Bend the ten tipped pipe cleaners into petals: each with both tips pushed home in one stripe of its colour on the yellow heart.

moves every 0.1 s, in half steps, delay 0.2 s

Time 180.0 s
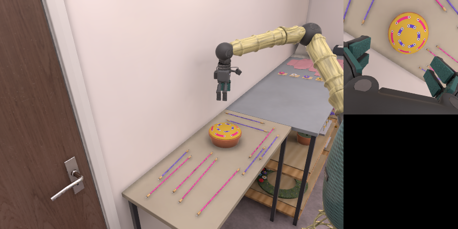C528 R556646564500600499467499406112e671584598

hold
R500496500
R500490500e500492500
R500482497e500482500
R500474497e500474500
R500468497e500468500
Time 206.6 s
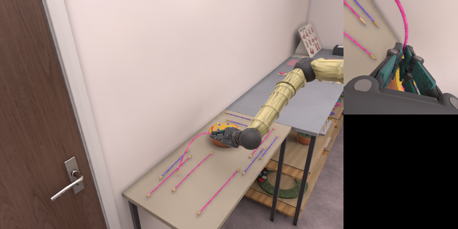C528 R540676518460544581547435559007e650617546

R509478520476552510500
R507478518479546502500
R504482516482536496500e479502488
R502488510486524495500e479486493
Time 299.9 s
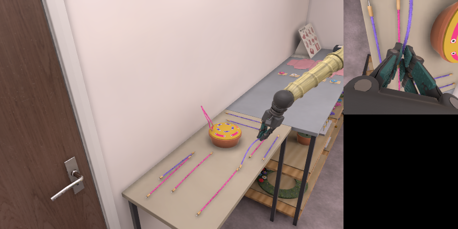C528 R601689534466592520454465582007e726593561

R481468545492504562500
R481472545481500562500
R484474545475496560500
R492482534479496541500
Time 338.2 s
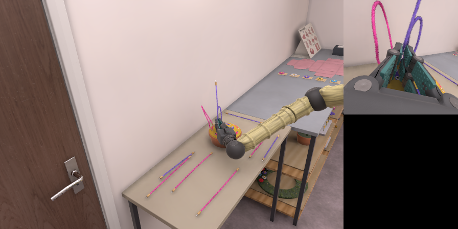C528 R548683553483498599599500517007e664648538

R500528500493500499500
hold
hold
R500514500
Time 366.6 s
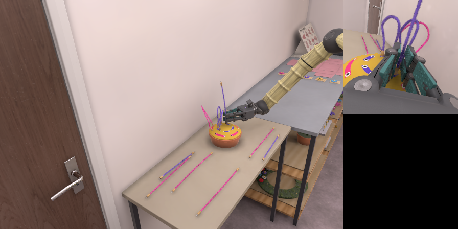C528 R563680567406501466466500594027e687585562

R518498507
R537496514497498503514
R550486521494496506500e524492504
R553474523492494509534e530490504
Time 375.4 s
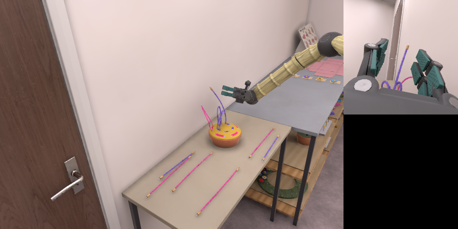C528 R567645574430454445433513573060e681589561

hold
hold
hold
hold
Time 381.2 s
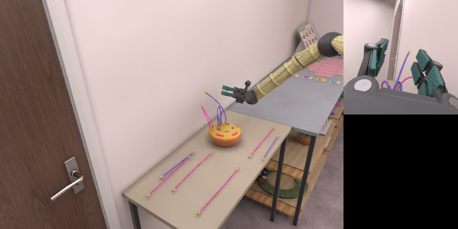C528 R566645574430454445434513574058e681588561

R449494472511498469500
R439494468514498460500
R433494465515500456500
R433494465516500455500
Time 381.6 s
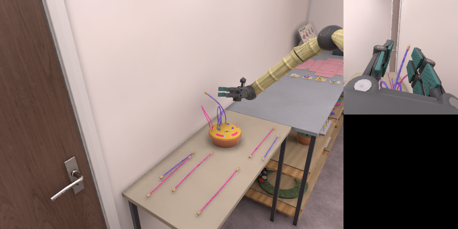C528 R556644569423475442437523574040e677577560

R439492468516500457500e452412475
R447494474514500463500e452422472
R462496482510500473500e462446476
R476496488507500484500e474466483
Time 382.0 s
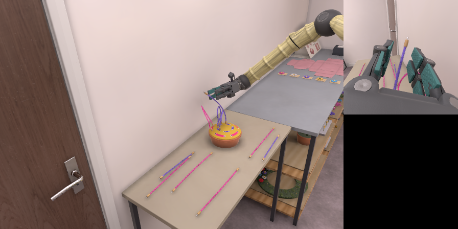C528 R542643563420506441446534577040e668559555

R491500494504500493500
R497498497
hold
hold
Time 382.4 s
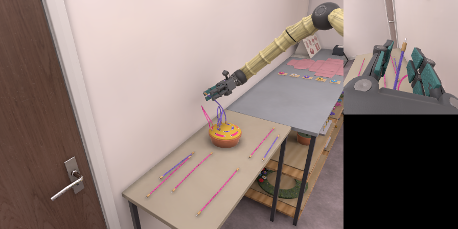C528 R539643562420514441448535578040e664555553

hold
R503498500500500500508
R516498513497498500500
R530496527493494499514
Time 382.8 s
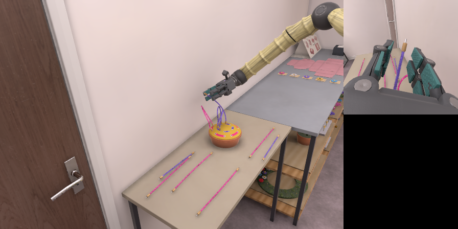C528 R539642562420514441448535578049e664554553

R539496541484484496500
R539498549476476496500
R529502545472472495500
R519504535473472493500
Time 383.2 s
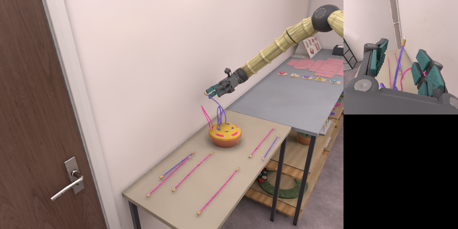C528 R548642571429507430440547565060e663561554

R512502522480478497500
R507500510487486499500
R503498503493494499500
hold
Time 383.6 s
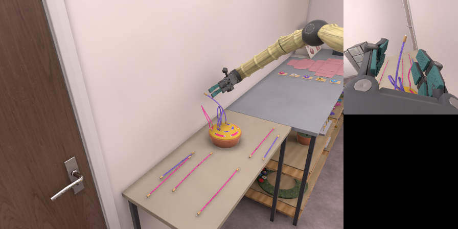C528 R550642576440499420433556550060e656574553

hold
R486502480513510501488
R470502459525518503480
R461498445537524502500
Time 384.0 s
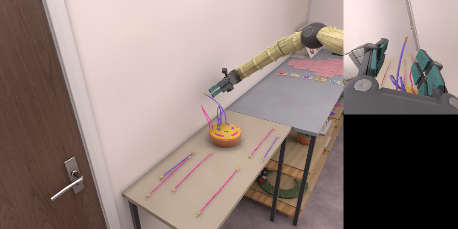C528 R548643573437503423435553555046e657572553

R460502441541528501500
R468502452533524501500
R480502472520514500500
R491502489510506498500
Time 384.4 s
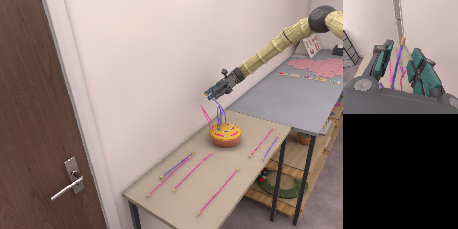C528 R541643563425518437446537575040e662555552

R497502497504502499500
hold
hold
R493500493501500499492
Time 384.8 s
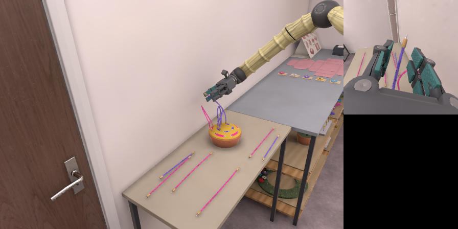C528 R540644562423522440448534579040e663552552

R484502487503498497484
R483502486504498496500
R487502490
R494500494
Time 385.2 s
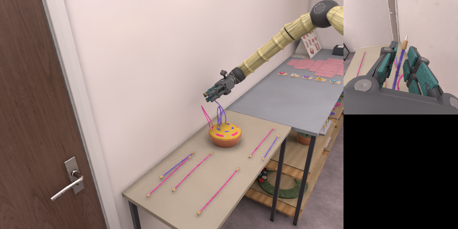C528 R537644560424524440448533579024e660551551

R500500497499500499500
hold
R500498500500500500476
hold
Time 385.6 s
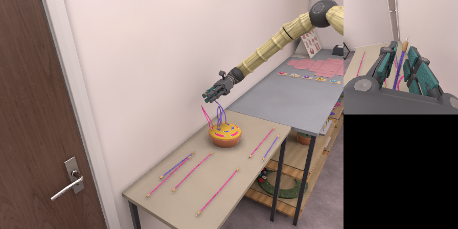C528 R536644560424525440448534579024e660551550

hold
hold
R499500499
hold
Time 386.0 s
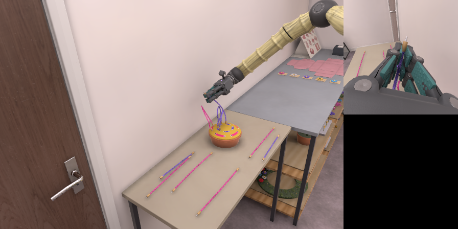C528 R536644560424525440448534579007e660551550

hold
hold
R506504506514496508500
R511512511529490519500e507506504
R517516517540486528500
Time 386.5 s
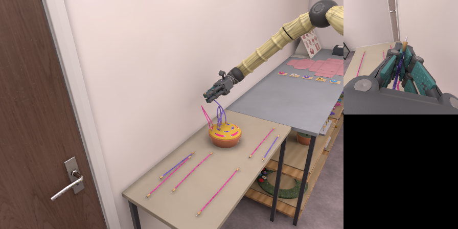C528 R537645560424525440447529579006e660551551

R519520521547482532500
R519520521553480535500
R520518520554480536500
R521514521553480538500
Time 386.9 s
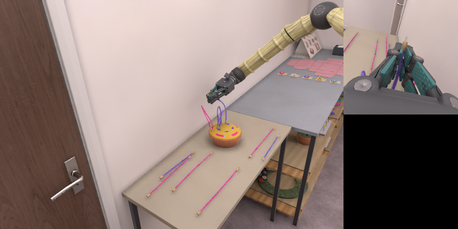C528 R541649565426529440434487574006e663555553

R520514520553478538500
R520514520554478536500
R520512517554476536500
R521508512554476536500
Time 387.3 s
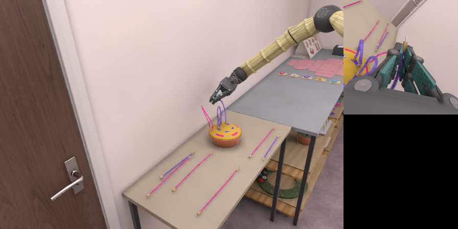C528 R546653570427534441435437543006e669559556

R523506511553476538500
R524508510553474538500
R523510508553472535500
R523512505553472535500
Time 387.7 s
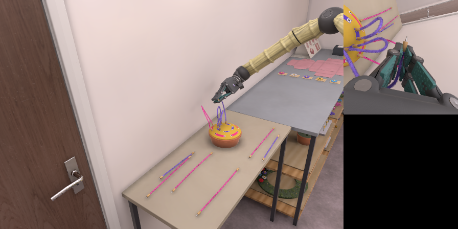C528 R551655572428538442450414506006e676562558

R525514500551472536500
R527514498551472536500
R527514498551470536500
R528512497550468535500
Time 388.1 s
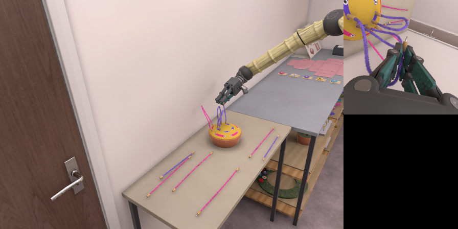C528 R557658573430543443482412456006e684565560

R528512497550468535500
R530512495550468535500
R531510494550468535500
R532510495550468535500
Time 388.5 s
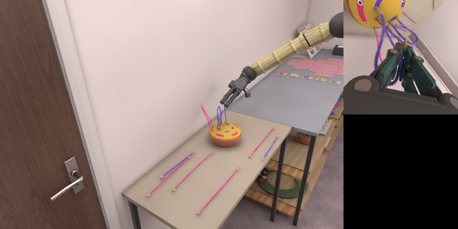C528 R563661572432546443513432428006e692568562

R532510495548466533500
R528510491547466532500
R522514488546468531500
R507524482538472526500
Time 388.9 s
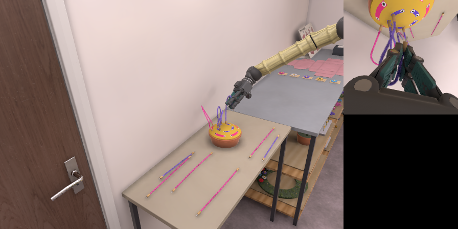C528 R570664571434551444547470417006e701571563

R494536475529478519500
R480544469519486513500
R473546468509494506500
R476534476503498503500
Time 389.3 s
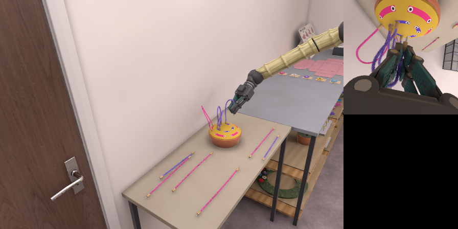C528 R569671566436553445563497423006e701576563

R484522485
R493510490
R497502497
hold
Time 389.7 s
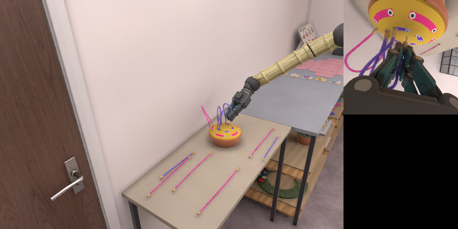C528 R565677562435553445564499423006e697579563

hold
R499504499
R499508499
R499508499
R500506500
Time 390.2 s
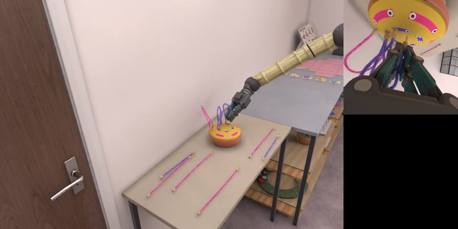C528 R565678563435553445564499423006e697580563

R501506499
R500506497
R500508497
R499510499
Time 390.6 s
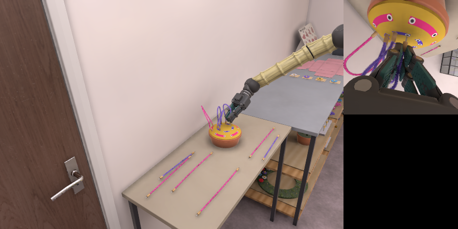C528 R565679563435553445564499423006e697581563

R500510500
R501512499
R501512499
hold
